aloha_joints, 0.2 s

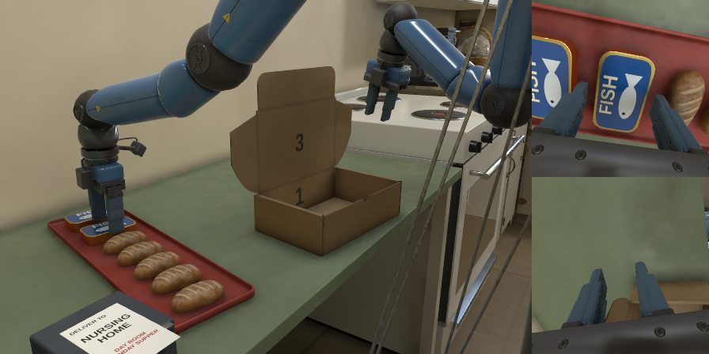R joints 13 -6 131 0 -111 -104, 407 -293 980, 24 -6 -97, -97 -1 -24, 36. L joints 12 37 41 0 -77 75, 628 332 820, 3 1 -100, -100 6 -3, 75. Torso joints 744. Base. Camera -216 702 1172, 69 -66 -30, -70 -71 -2
[0.208, 0.650, 0.722, -0.005, -1.341, 1.306, 0.80, 0.234, -0.104, 2.289, -0.001, -1.934, -1.812, 0.39, 0.744, 0.000, 0.000, 0.000]

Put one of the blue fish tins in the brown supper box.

[0.207, 0.668, 0.635, -0.004, -1.267, 1.307, 0.80, 0.235, -0.106, 2.292, 0.000, -1.934, -1.812, 0.39, 0.744, 0.000, 0.000, 0.000]
